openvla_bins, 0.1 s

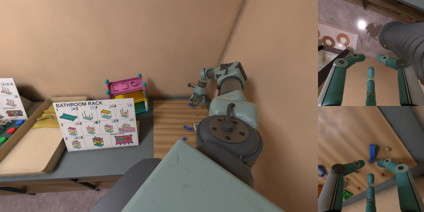R 290 -29 883, -7 77 63, 94 -16 30, 36, tips 0 -26 147, 23 13 147, -23 13 147. L -421 325 122, 0 70 72, 65 -54 53, 34, tips 0 25 146, 21 -12 147, -21 -13 147. Base. Head -49 46. Camera 676, 0 -70 -72

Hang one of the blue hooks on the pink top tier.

126 128 128 128 128 128 65 128 128 128 128 128 128 128 128 128 128 128 128 128 128 128 61 128 128 128 128 128 128 128 128 128 128 128 128 128 128
